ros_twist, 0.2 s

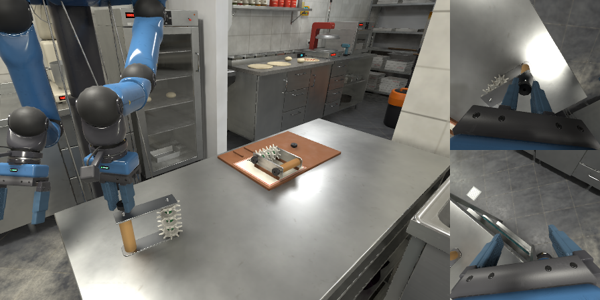R 397 -362 97, 35 -40 -85, -75 -66 0, 94. L 575 -184 141, 0 0 -100, -81 -58 0, 27. Base. Camera 1069 -338 509, -65 62 -45, 69 72 1

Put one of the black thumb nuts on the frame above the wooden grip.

right_twist: {linear: {x: 0.000, y: 0.000, z: 0.000}, angular: {x: 0.00, y: 0.00, z: 0.00}}
right_gripper: {position: 0.094}
left_twist: {linear: {x: 0.001, y: -0.013, z: -0.017}, angular: {x: 0.00, y: 0.00, z: 0.00}}
left_gripper: {position: 0.021}
cmd_vel: {linear: {x: 0.000, y: 0.000}, angular: {z: 0.00}}
